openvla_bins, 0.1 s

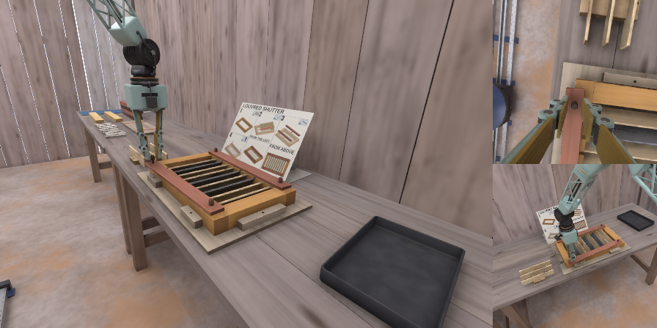R -350 -44 926, -3 94 34, 79 -19 58, 28. Camera 388, 3 -94 -34

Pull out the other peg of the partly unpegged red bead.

129 122 125 128 128 128 40
